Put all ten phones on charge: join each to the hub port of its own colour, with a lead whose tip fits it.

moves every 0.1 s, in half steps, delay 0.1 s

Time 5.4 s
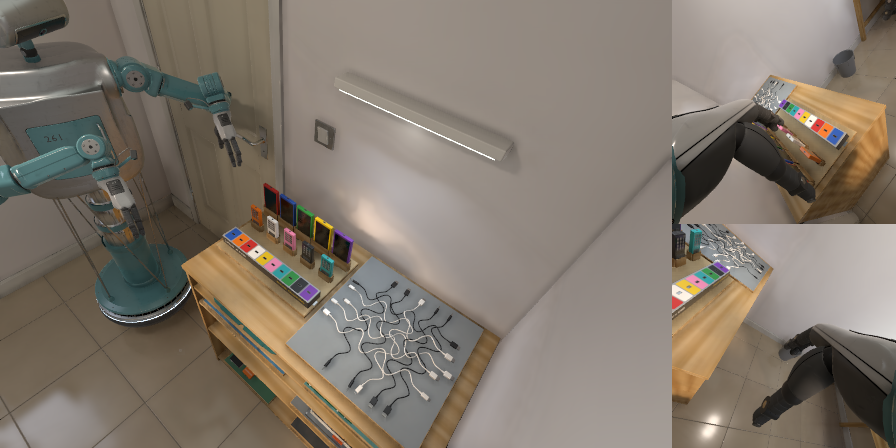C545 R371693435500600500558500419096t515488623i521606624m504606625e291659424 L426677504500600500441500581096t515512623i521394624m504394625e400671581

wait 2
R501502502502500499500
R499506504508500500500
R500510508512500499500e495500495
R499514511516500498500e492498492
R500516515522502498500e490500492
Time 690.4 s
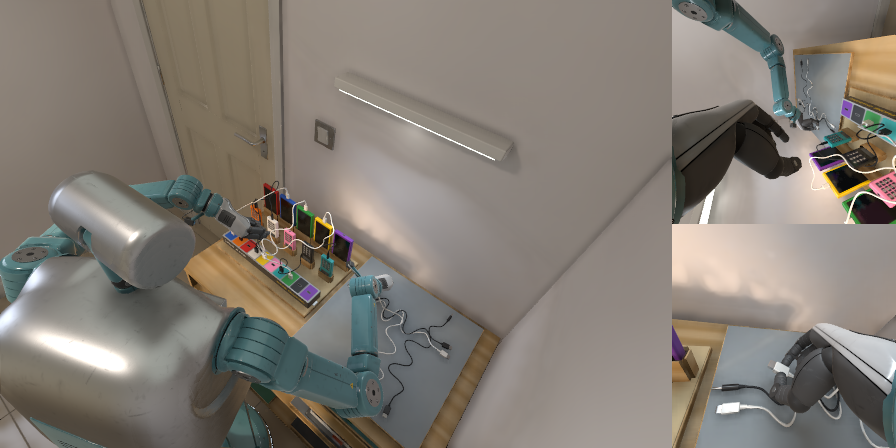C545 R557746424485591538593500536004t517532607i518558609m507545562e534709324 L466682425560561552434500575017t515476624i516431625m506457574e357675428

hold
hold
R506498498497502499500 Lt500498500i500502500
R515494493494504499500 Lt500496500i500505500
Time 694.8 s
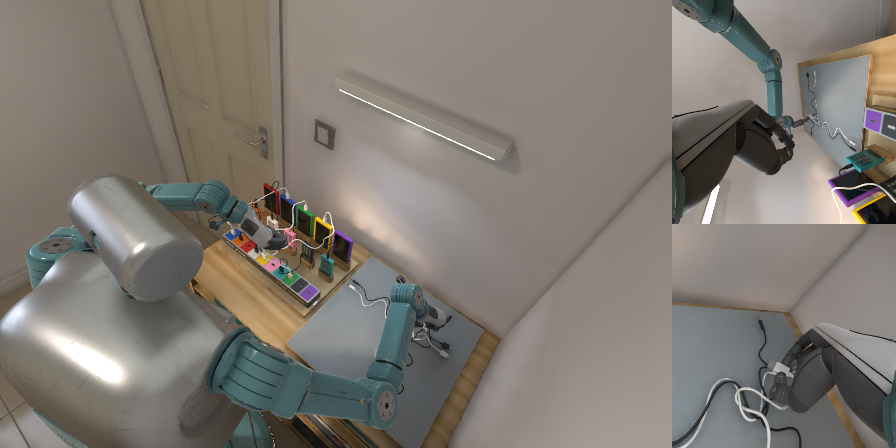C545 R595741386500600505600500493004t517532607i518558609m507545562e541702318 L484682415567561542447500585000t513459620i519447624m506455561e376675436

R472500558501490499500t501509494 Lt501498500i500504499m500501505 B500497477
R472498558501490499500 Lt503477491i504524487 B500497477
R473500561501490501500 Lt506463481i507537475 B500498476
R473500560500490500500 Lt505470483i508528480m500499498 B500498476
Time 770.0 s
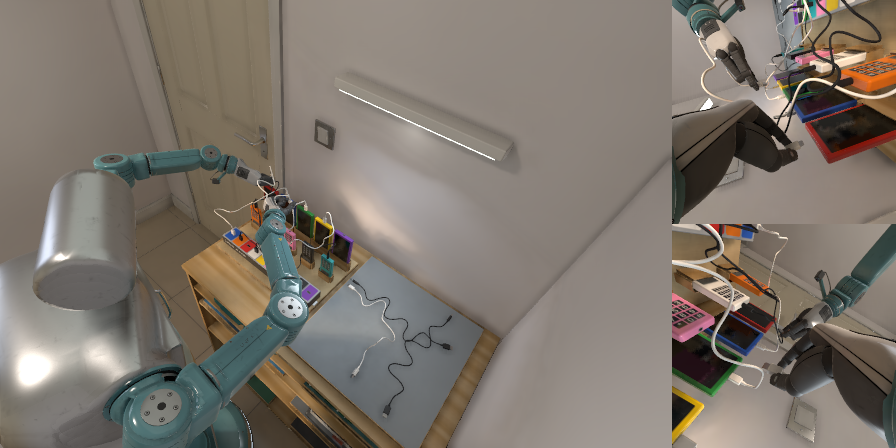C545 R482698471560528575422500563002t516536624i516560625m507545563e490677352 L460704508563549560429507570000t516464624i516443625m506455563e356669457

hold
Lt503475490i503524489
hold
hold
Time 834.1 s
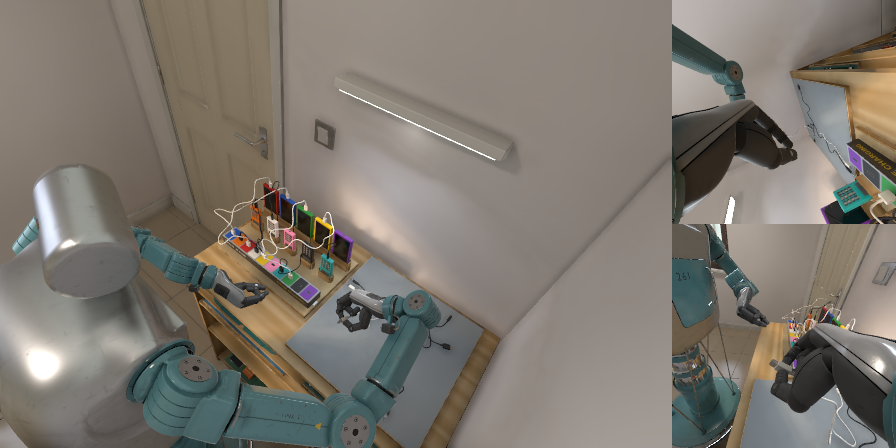C545 R524697366446581479450488586000t518536605i519553607m506545563e524682302 L471711392577541550445503583000t515462625i517444626m506457574e366710429

R470416519501516523500 L518518481505508489500
R472414517503516524500 L518518484506508487500
R473412515503514524500 L517518482508508488500
R471410514504514522500 L518518481507506490500
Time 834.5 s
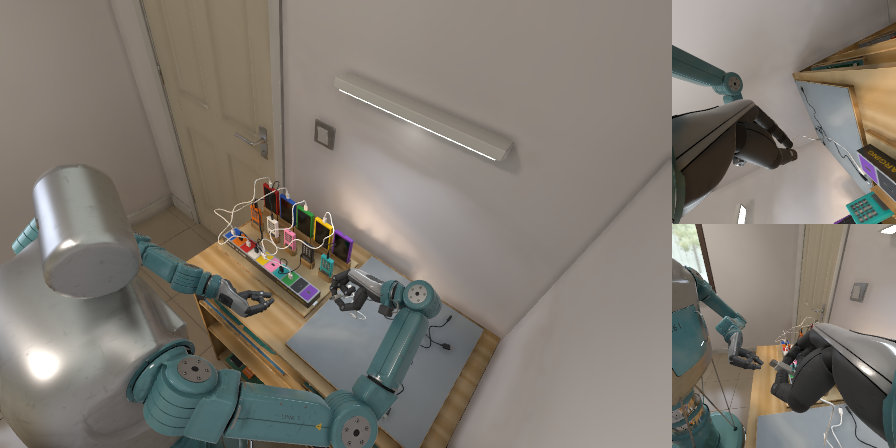C545 R516676370429570488464479591000t518536605i519553607m506545563e525680302 L475715387583530547450503587000t515462625i516444626m506457574e366713425

R472410513504514522500 L520518482507506490500
R473408511506512523500 L518518481507508490500
R474408509508512524500 L517518482508508488500
R474408509508512524500 L518518484505506489500
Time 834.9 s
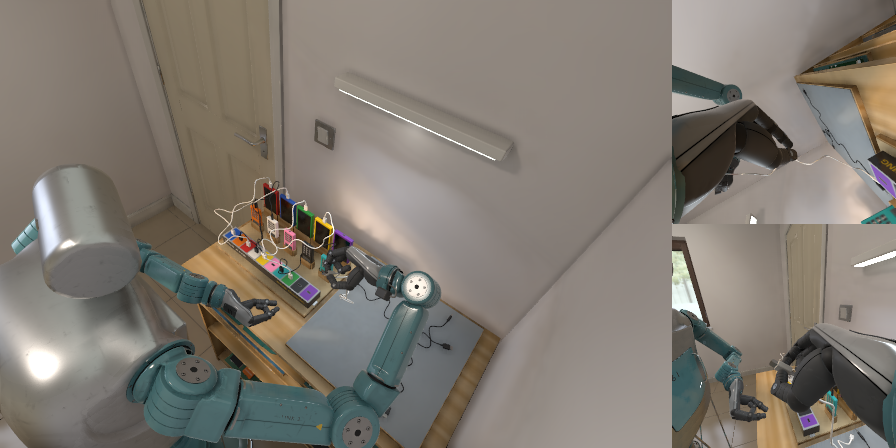C545 R510656373418557498477470593000t518536605i519553607m506545563e526678303 L480719383587521544455502589000t515462625i516444626m506457574e367716421

R477410506507510522500 L518518484505506489500
R479414505508510520500 L517514485507506490500
R482422505508510520500 L515514486506506492500
R483428503508508520500 L515514486506506492500
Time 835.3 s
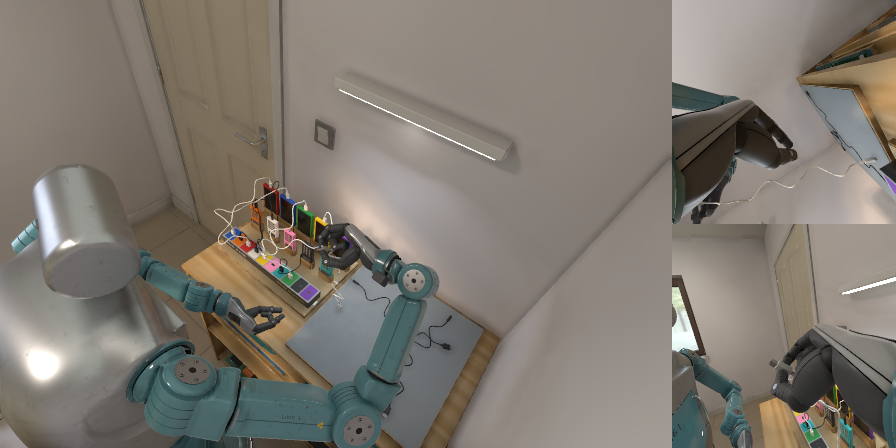C545 R505637375411544507489463592000t518536605i519553607m506545563e527675304 L483722379591513540459501591000t515462625i516444626m506457574e368719416

R484434502508506517500e504486501 L513514487504504493500
R486440503507506514500 L510510490503504495500
R489446502505506513500 L508508491503504495500
R489454502505504511500 L507508493503504495500
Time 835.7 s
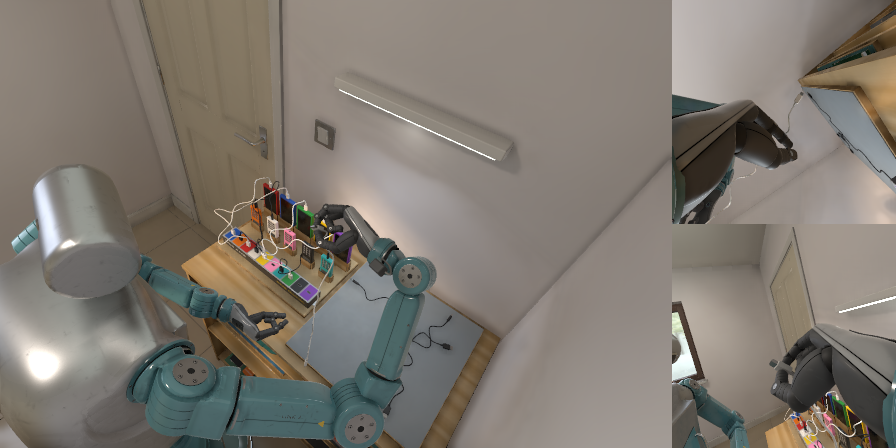C545 R502625375407535512496458591000t518536605i519553607m506545563e528673304 L486724377592508538462500592000t515462625i516444626m506457574e368720414

R492462502503504509500 L507508493503502495500
R492470502504504508500 L506506495502502497500
R494476501503502507500 L506504495
R497482501501502506500 L504504498501502498500
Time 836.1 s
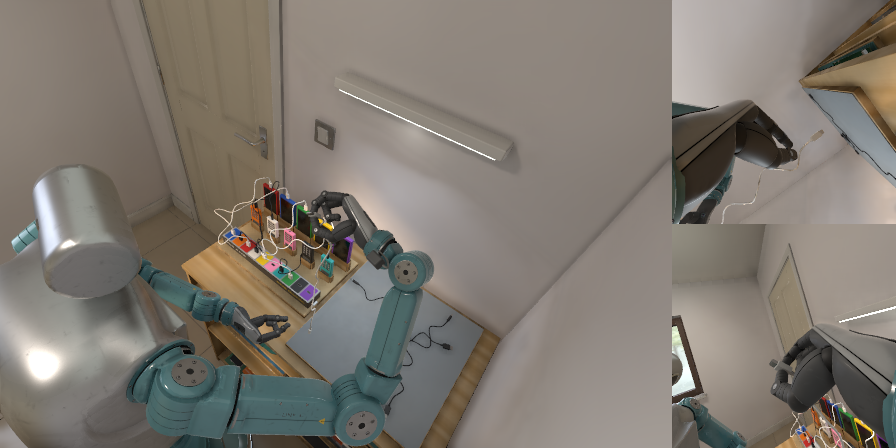C545 R500617376405528516501455589000t518536605i519553607m506545563e528672306 L487725376593505536464500593000t515462625i516444626m506457574e369722411

R497488501
R498494499502500501500 L501502498
hold
L500500500
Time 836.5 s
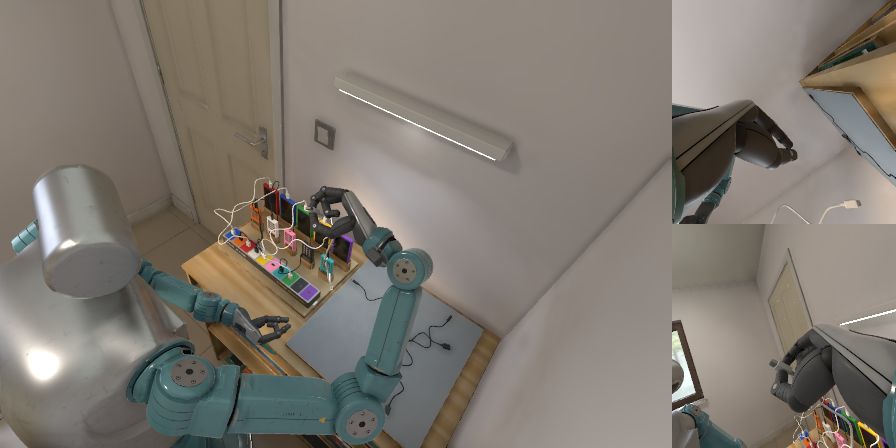C545 R500615376405526516503455589000t518536605i519553607m506545563e528671306 L488726375593504536464499593000t515462625i516444626m506457574e369722411

hold
hold
hold
hold
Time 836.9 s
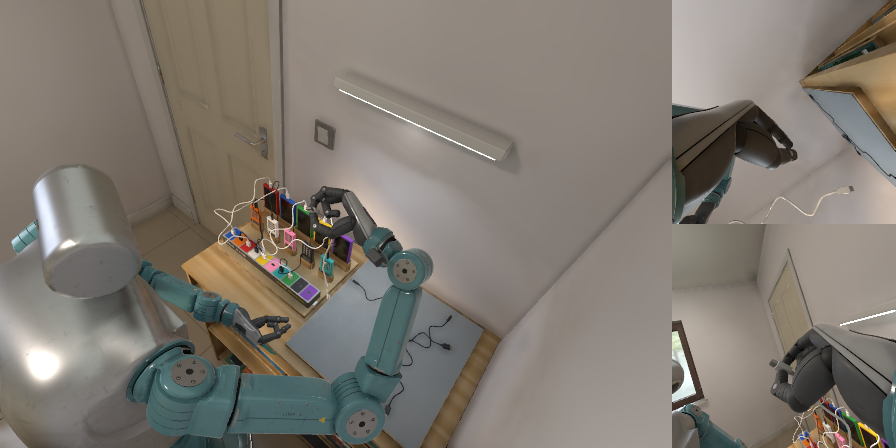C545 R500615376405526516503455589000t518536605i519553607m506545563e528671306 L488726375593504536464499593000t515462625i516444626m506457574e369722411

L500498500
hold
hold
hold
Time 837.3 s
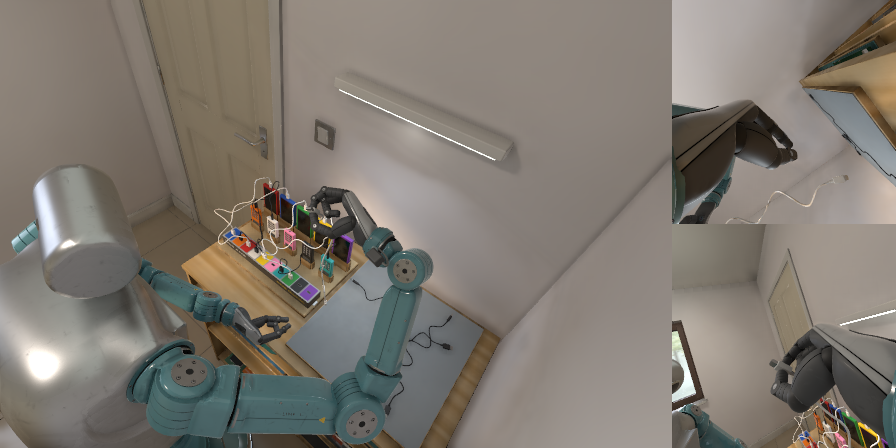C545 R500615376405526516503455589000t518536605i519553607m506545563e528671306 L488725375593504536464499593000t515462625i516444626m506457574e369722411

hold
hold
hold
hold
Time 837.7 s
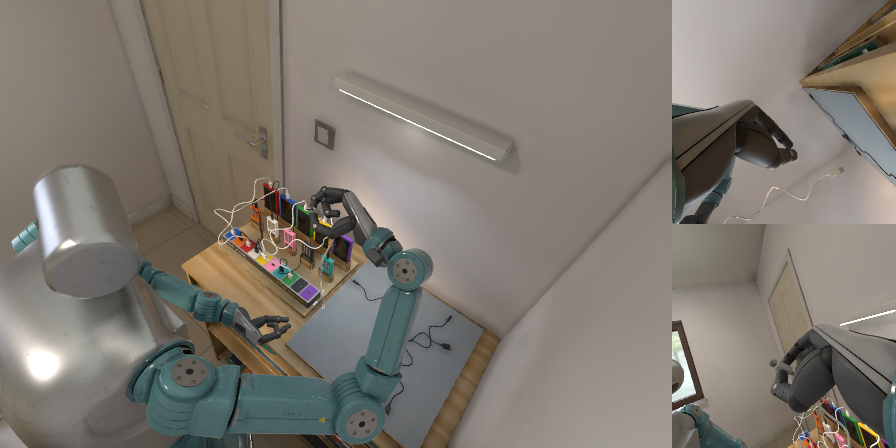C545 R500615376405526516503455589000t518536605i519553607m506545563e528671306 L488725375593504536464499593000t515462625i516444626m506457574e369722411

hold
hold
hold
hold
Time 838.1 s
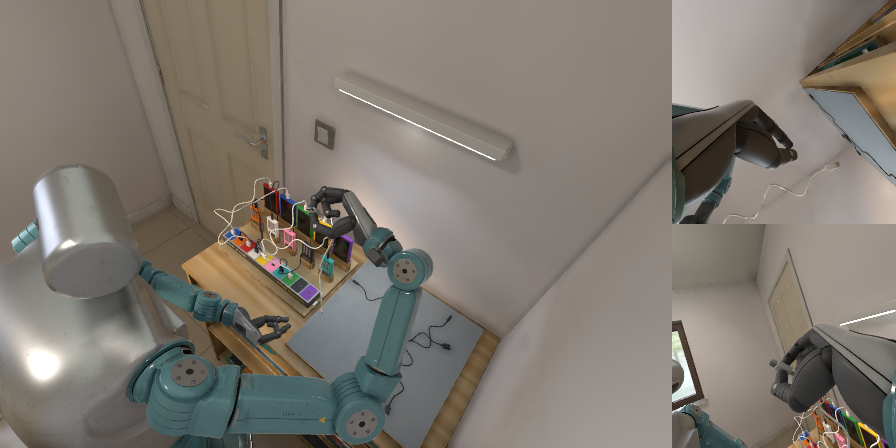C545 R500615376405526516503455589000t518536605i519553607m506545563e528671306 L488725375593504536464499593000t515462625i516444626m506457574e369722411

hold
hold
hold
hold
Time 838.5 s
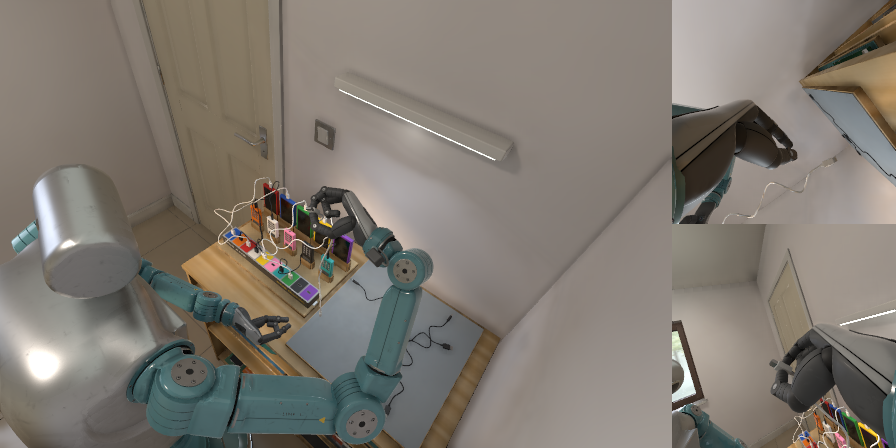C545 R500615376405526516503455589000t518536605i519553607m506545563e528671306 L488725375593504536464499593000t515462625i516444626m506457574e369722411

hold
hold
hold
hold
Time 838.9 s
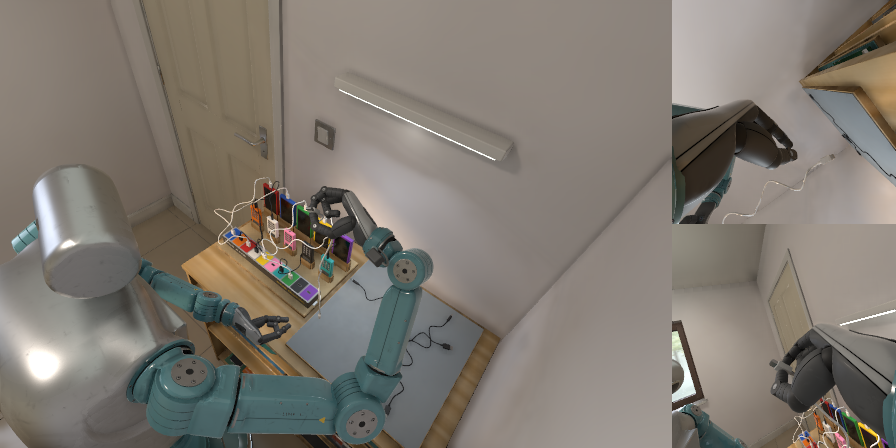C545 R500615376405526516503455589000t518536605i519553607m506545563e528671306 L488725375593504536464499593000t515462625i516444626m506457574e369722411

hold
hold
hold
hold
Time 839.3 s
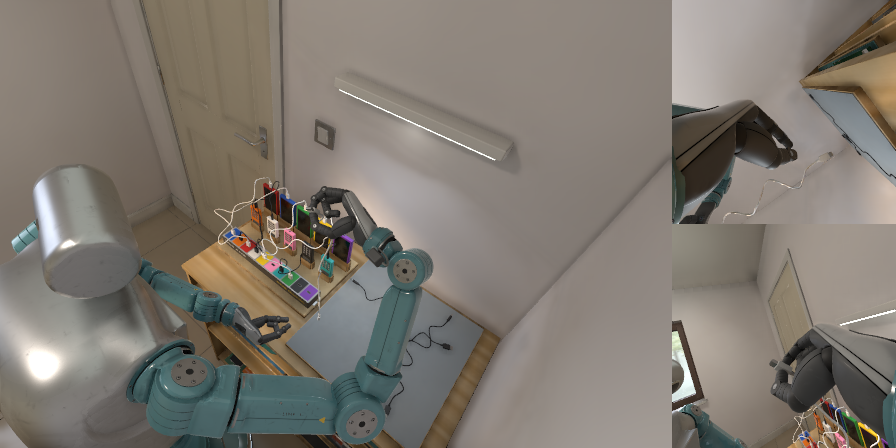C545 R500615376405526516503455589000t518536605i519553607m506545563e528671306 L488725375593504536464499593000t515462625i516444626m506457574e369722411

hold
hold
hold
hold
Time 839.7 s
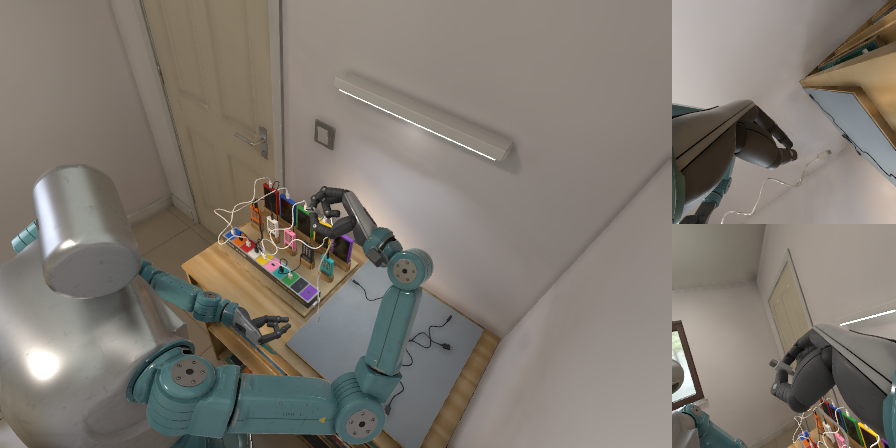C545 R500615376405526516503455589000t518536605i519553607m506545563e528671306 L488725375593504536464499593000t515462625i516444626m506457574e369722411

hold
hold
hold
hold
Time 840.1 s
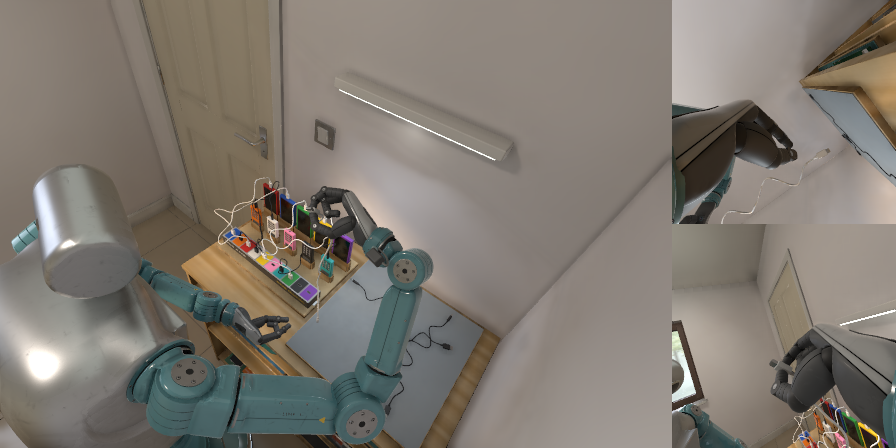C545 R500615376405526516503455589000t518536605i519553607m506545563e528671306 L488725375593504536464499593000t515462625i516444626m506457574e369722411

hold
hold
hold
hold
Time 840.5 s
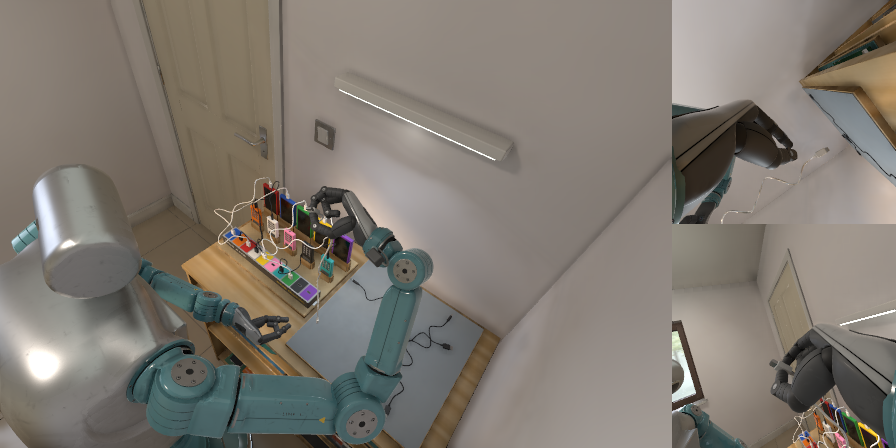C545 R500615376405526516503455589000t518536605i519553607m506545563e528671306 L488725375593504536464499593000t515462625i516444626m506457574e369722411

hold
hold
hold
hold
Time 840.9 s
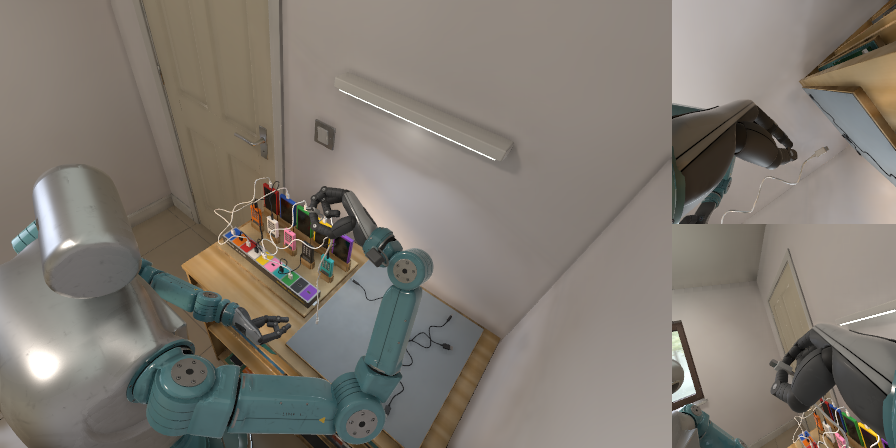C545 R500615376405526516503455589000t518536605i519553607m506545563e528671306 L488725375593504536464499593000t515462625i516444626m506457574e369722411

hold
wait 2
Rt504519489i504482487
hold
hold
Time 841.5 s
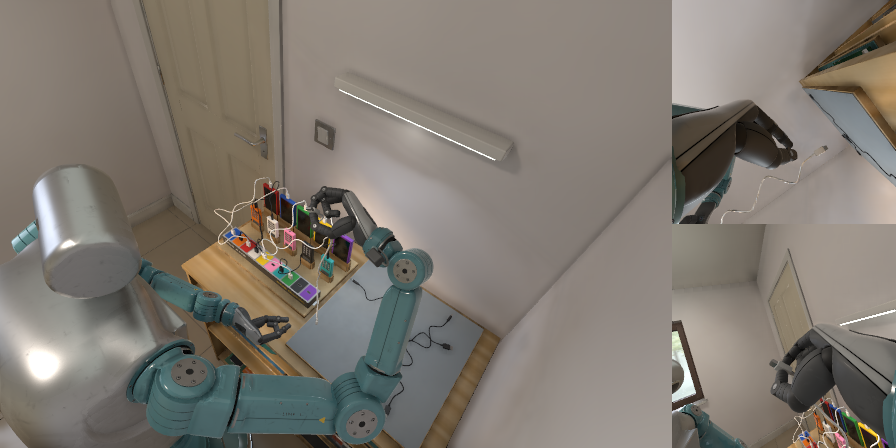C545 R500615376405526516503455589000t518536605i519553607m506545563e528671306 L488725375593504536464499593000t515462625i516444626m506457574e369722411

R500504500 L502502501499500502500t500501500i499499500
R498508499 L503502502498502506500t500507500i499493500
R498514496 L507504500495504514500t500512500i499488500
R496522495 L509504501494504520500t500516500i499484500
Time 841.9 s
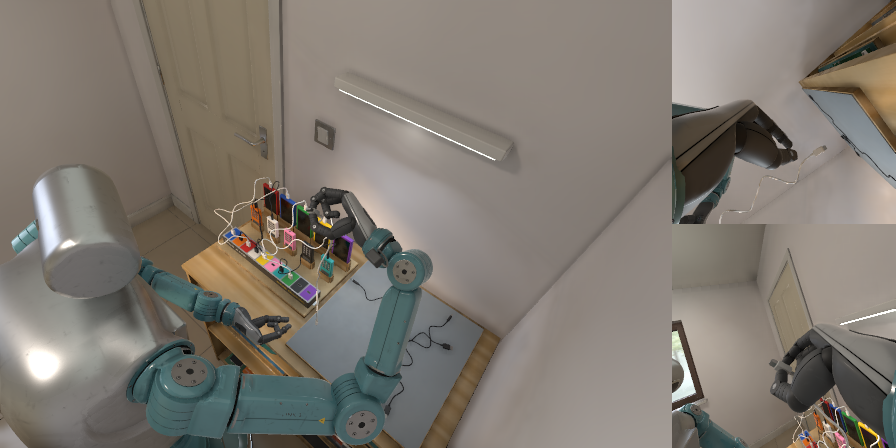C545 R500615375405526516503455589000t518536606i519553607m506545563e528672306 L488726375593506535465499594000t515464625i516442626m506457574e370721412

R496528492 L513506502492506526500t500518500i499482500
R494532491 L516508501491508530500
R496534492 L518510502492508533500
R496534492 L518510502492508533500
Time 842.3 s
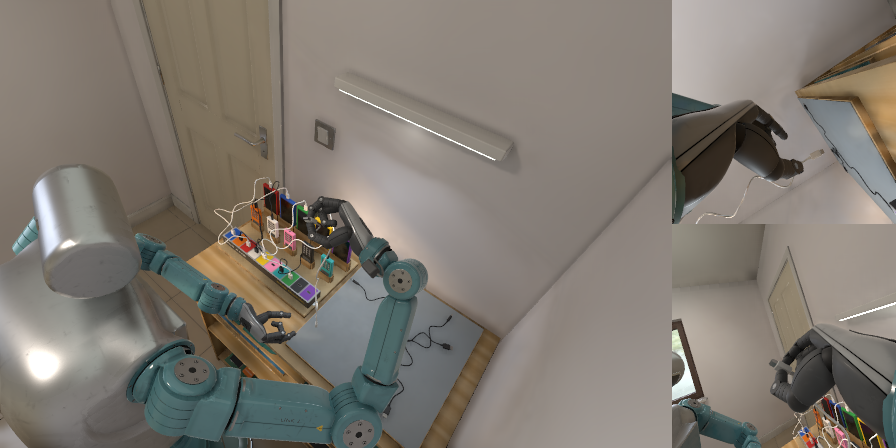C545 R499621374405526516503455589000t518536606i519553607m506545563e527676302 L490728375592524531469499595029t515483625i515422626m506457574e379712423

R496530495 L518510502492508533500
R498526496 L518510502489508534500
R499524497 L518510502489508534500
R500522500 L519510501492508533500
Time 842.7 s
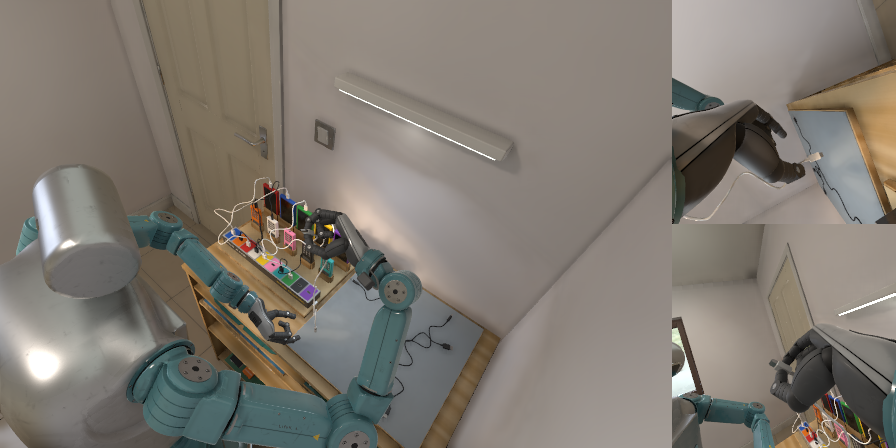C545 R498627373405526516503455589000t518536606i519553607m506545563e525680299 L494731376585547523475498597033t515486625i515420626m506457574e393696432

R500520500 L517510500492508533500
R500520500e496506488 L517510500489508534500
R500518500 L516508498490508529500
R501514498 L514506500493506524500
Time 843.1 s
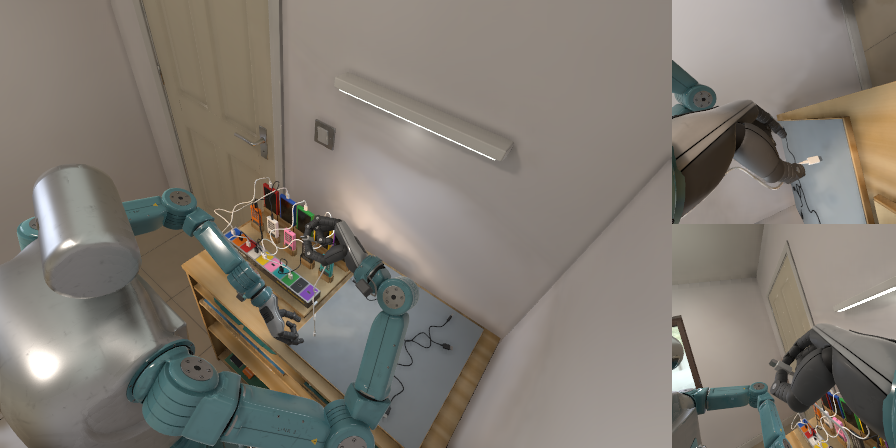C545 R498632373405526516503455589000t518536606i519553607m506545563e524683297 L497734375572568515481499598033t515486625i515420626m506457574e407675434

R500510500 L509506501496502517500
L507502507498500511500
hold
R498500499 L501498503501500503500
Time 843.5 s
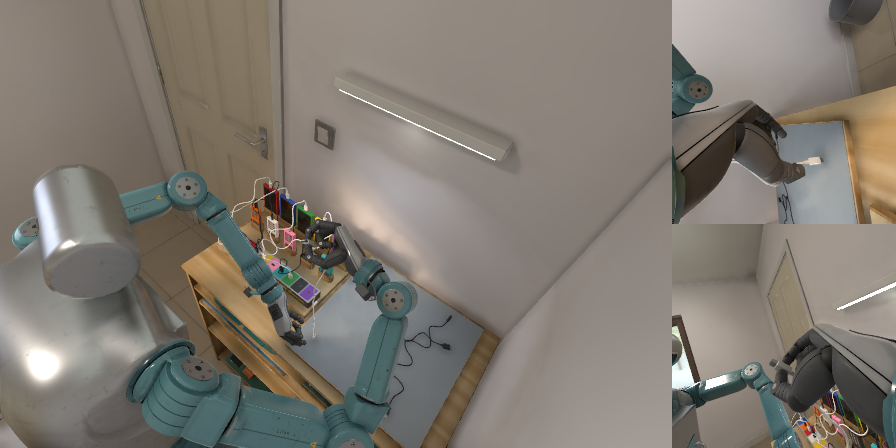C545 R498634373405526516503455589000t518536606i519553607m506545563e524684296 L499736376563577510484500599033t515486625i515420626m506457574e421650424

hold
R500500500
hold
L500500500
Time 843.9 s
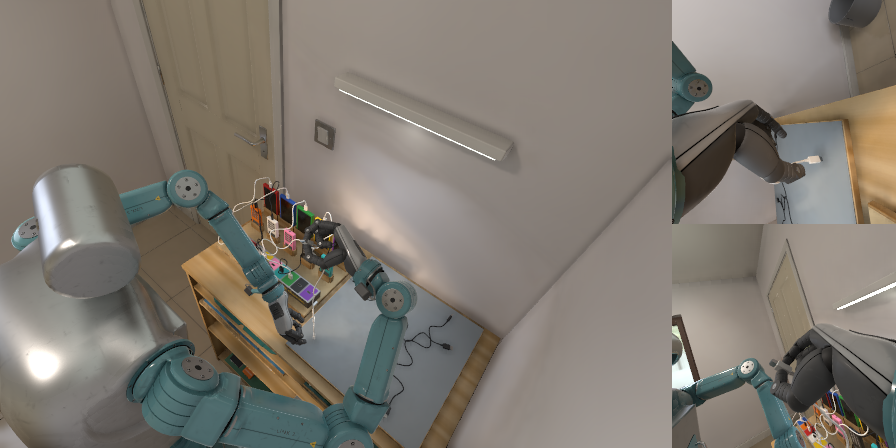C545 R498634373405526516503455589000t518536606i519553607m506545563e524684296 L499735376562577510484500599033t515486625i515420626m506457574e423647421

hold
hold
L501506498501502496500t500493500i500506500
L504512498502502489500t500488500i500512500
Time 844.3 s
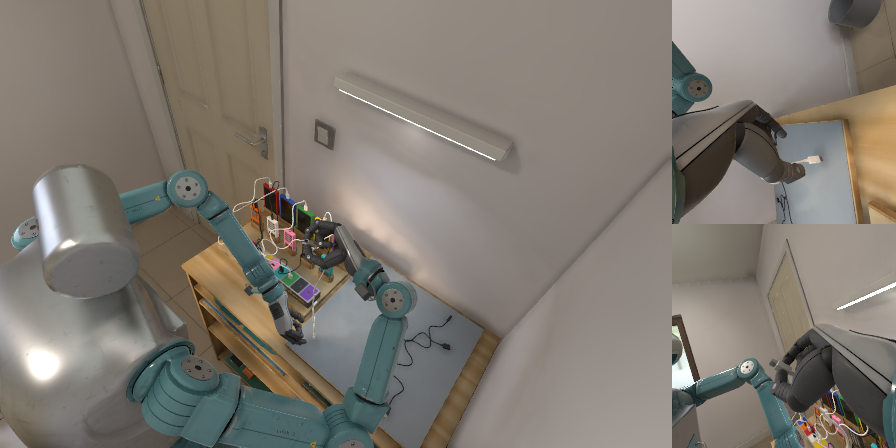C545 R498634373405526516503455589000t518536606i519553607m506545563e524684296 L499735376563577510484500599032t515486625i515420626m506457574e423647421

L504520501506504480500t500493499i501506499
L506528509510504475500t500499500i500503500
L509534516511504469500t500497500i500503500
L512534508512506465500t501486497i502516497m500500499
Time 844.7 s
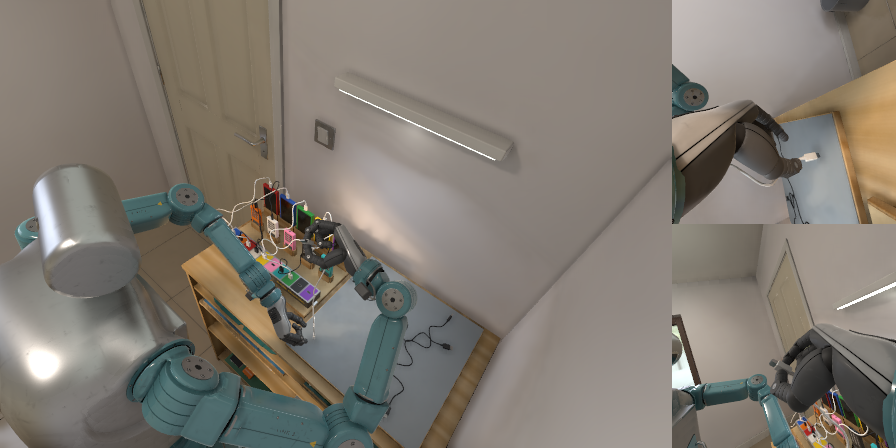C545 R498634373405526516503455589000t518536606i519553607m506545563e524684296 L501740377574567512487497599021t515478624i515428625m506457574e413670431

L511536505511506466500t500499500i500502500m500500501
L513534506511504469500t500496499i500505499m500499500
L518526505509504477500t500504501i499494501m500500501
L521520505506502485500
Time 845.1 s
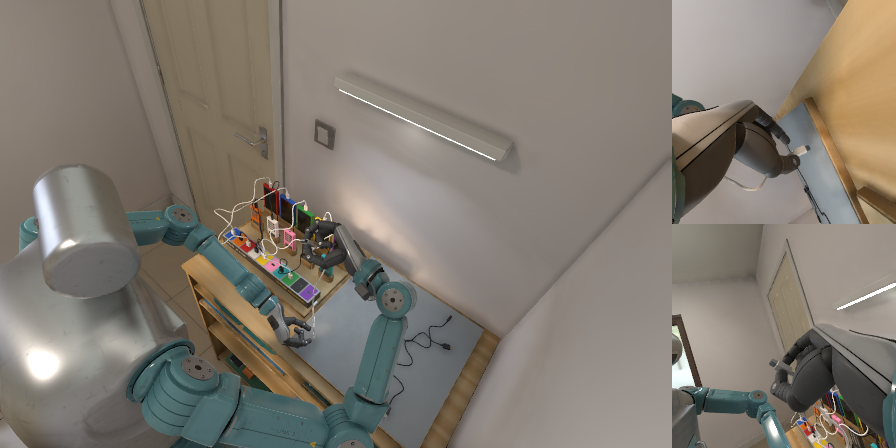C545 R498634373405526516503455589000t518536606i519553607m506545563e524684296 L505747378588545513489491599011t515472624i516436625m506456574e404691428

L519510501503502492500
L514504500
hold
hold
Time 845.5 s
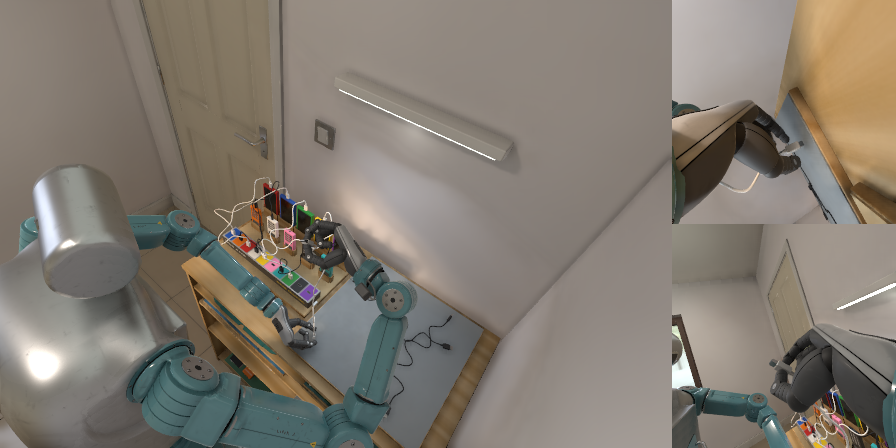C545 R498634373405526516503455589000t518536606i519553607m506545563e524684296 L508748379590542513490490599014t515474624i515432625m506457575e407691426

hold
Lt500495500i500504500
hold
Li500504500
Lt500497500i500504500
Lt500497500i500504500
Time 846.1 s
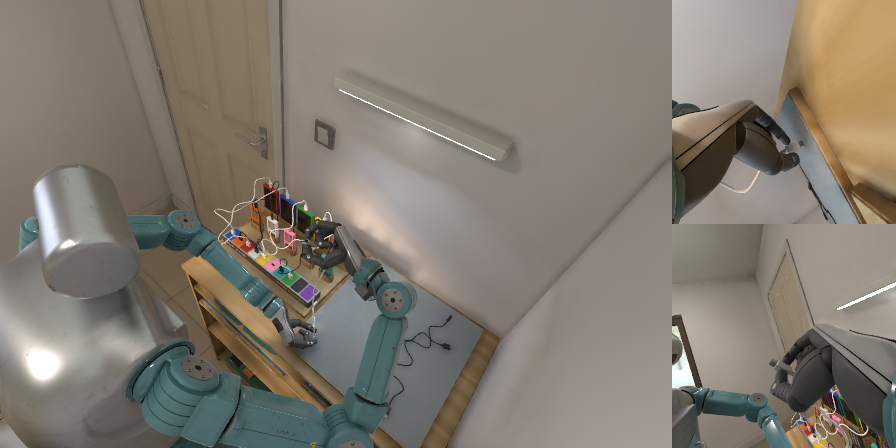C545 R498634373405526516503455589000t518536606i519553607m506545563e524684296 L508748379590542513490490599007t516469624i516437625m506457575e407691425

Lt499497500i500504500
Lt499497500i500505500
Lt500497500i501505500
Lt500498500i500501500
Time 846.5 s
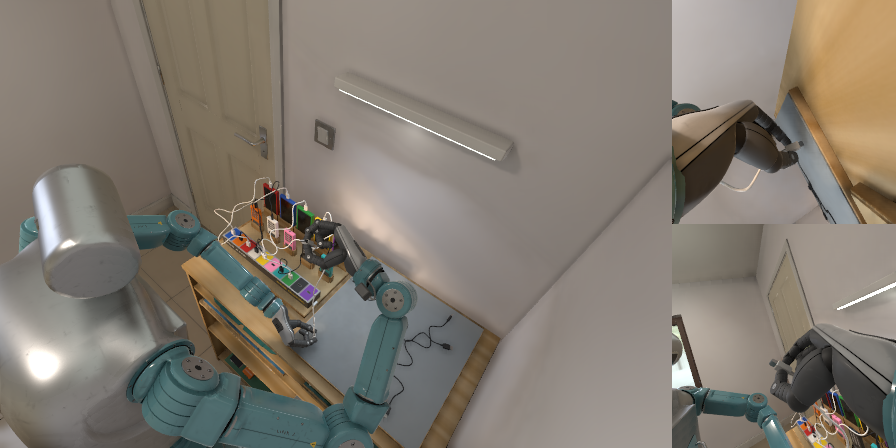C545 R498634373405526516503455589000t518536606i519553607m506545563e524684296 L508748379590542513490490599002t515466624i516441626m506457575e407691425

Lt501497499i501503499m500500499
Lt501493497i501507497m500500497
Lt501490497i501510496
Lm500500497
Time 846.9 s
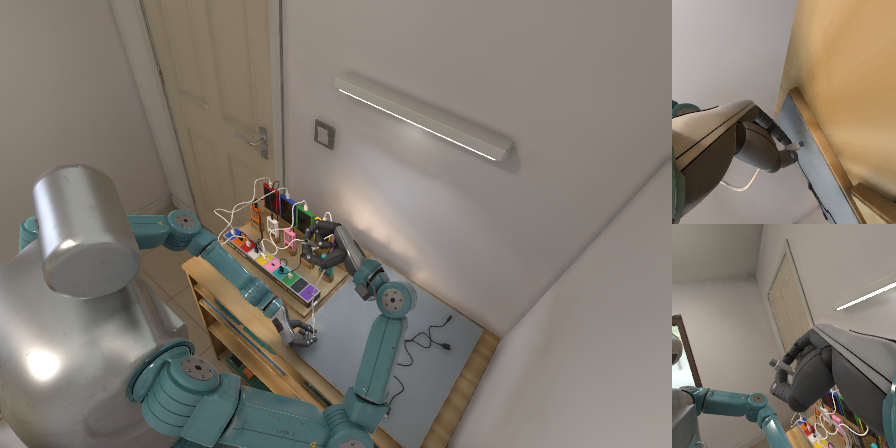C545 R498634373405526516503455589000t518536606i519553607m506545563e524684296 L508748379590542513490490599001t515465624i516442625m506457573e407691425

Lm500500497
Lm500500497
Lm500500497
hold
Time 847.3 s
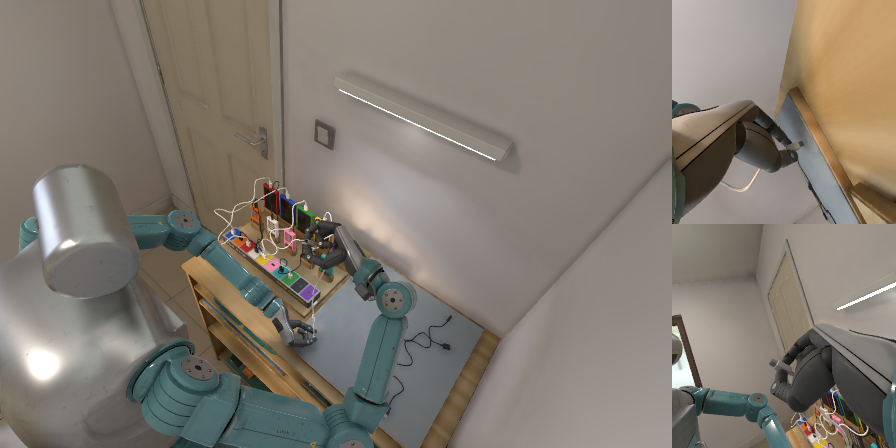C545 R498634373405526516503455589000t518536606i519553607m506545563e524684296 L508748379590542513490490599000t515465624i516443625m506456569e407691425

L500498500500498500500t501485495i502514495m500500497
L499494497498494499500t502477490i504522490m500500497
L497490493497490501500t503476490i505523490m500500497
L497482493497482501500i504524489m500500497
L495474494496476499500m500499498
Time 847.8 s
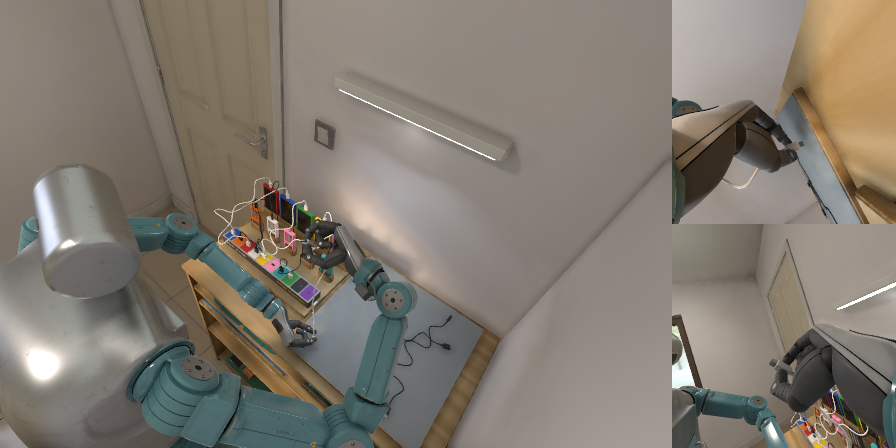C545 R498634373405526516503455589000t518536606i519553607m506545563e524684296 L508747378589542516486491599000t515463623i516443625m506456565e404695425

L493470493494470501500m500499498
L493466496494464501500
L495464494493462500500
L493464496493464500500
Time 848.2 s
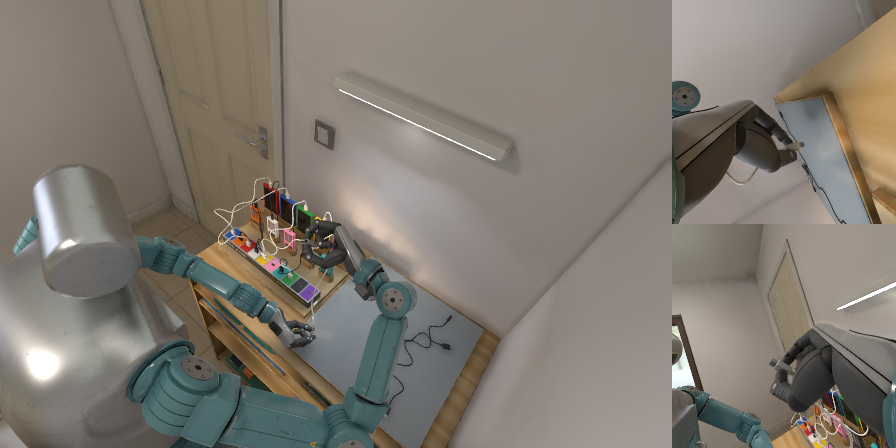C545 R498634373405526516503455589000t518536606i519553607m506545563e524684296 L506741377583544533466495594000t515463624i518443625m506455563e394711414

L493462496493466500500e490536433
L492454502494468501500e501516460
L486444510493474503500e511496498
L481434521492482504500e517476536
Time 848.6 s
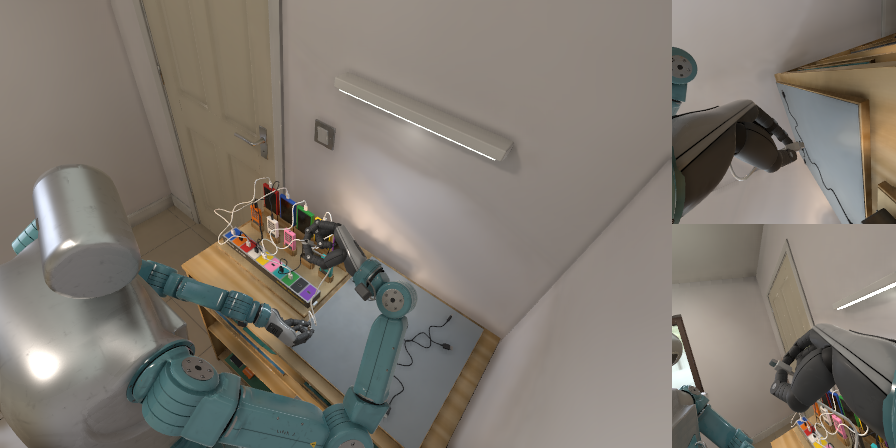C545 R498634373405526516503455589000t518536606i519553607m506545563e524684296 L504731378571548552441499581000t514463624i518443625m506455563e393718402

L475424534493488507500t505477490e517468553
L470416540493492510500
L468412544492496512500
L469416542490498510500
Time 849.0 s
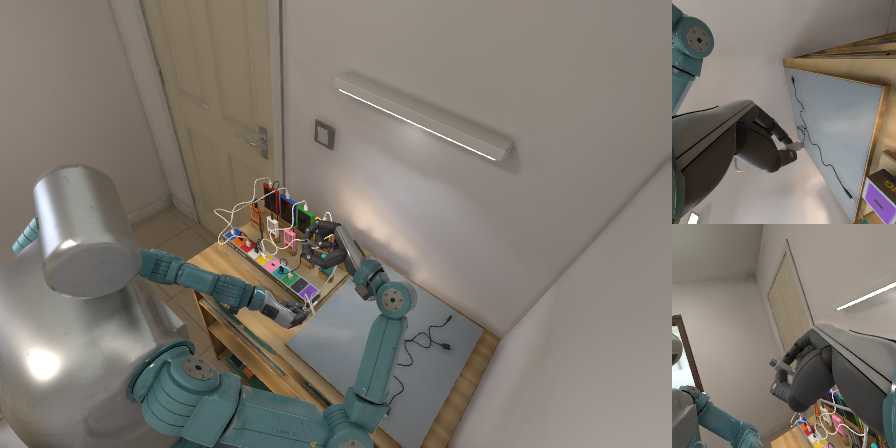C545 R498634373405526516503455589000t518536606i519553607m506545563e524684296 L499717384564553555435500576000t515463623i518443625m506455563e395713410

L473426537492498509500
L480442530496498507500
L487460520497500505500
L492476512t506477490
